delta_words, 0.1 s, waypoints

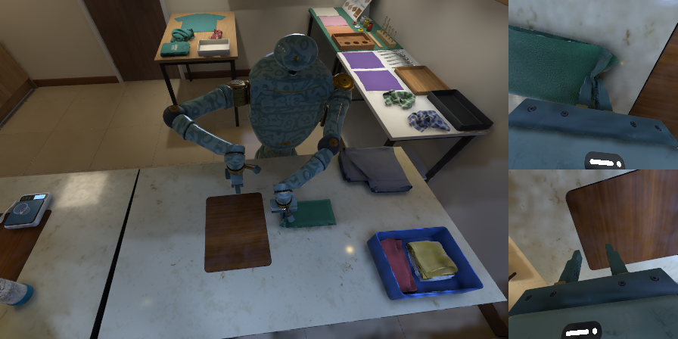R -77 831 552, -1 100 0, 10 0 -100, 44. L 133 963 479, 12 99 0, -99 12 -4, 8. Base. Camera 981, 0 79 61, 100 1 0

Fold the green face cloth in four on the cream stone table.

R up 1 near 1 L right 5 up 10 tipaway 0 close 1 B501500500
